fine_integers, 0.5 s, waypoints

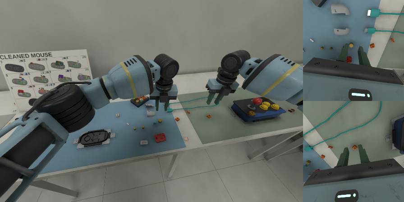R 610 -310 83, 1 1 -100, 0 -100 -1, 30. L 570 -48 81, 1 0 -100, 0 -100 0, 30. Base. Head 0 43. Camera 215 0 457, 73 0 -68, 0 -100 0
61048,-30972,8289,-31308,-23,-87,2990,56978,-4826,8100,-31396,0,-108,2986,0,0,0,-13,7510

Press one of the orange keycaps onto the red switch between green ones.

58056,-30960,1721,-29999,-8925,-60,2990,55094,-4571,1931,-31398,2,-102,2986,0,9,-2,-8,7500
